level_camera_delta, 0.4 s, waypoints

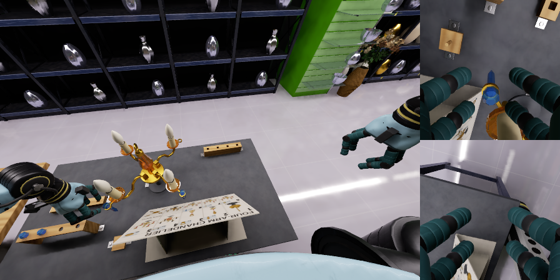R 423 338 224, 0 100 0, 44 0 -90, 33, tips 18 -25 131, 19 24 131, -19 24 131, -19 -24 131. L -411 527 138, 2 100 1, -42 0 91, 34, tips 18 25 131, 19 -25 131, -19 -23 130, -19 23 130. Base. Head -10 50. Camera 738, 0 77 64, 100 0 0

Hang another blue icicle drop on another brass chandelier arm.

R500500499500500500501t500500500i500501500m500500500r500500500 L372408437499500501501i500500500m500498501r500501500 B500500500
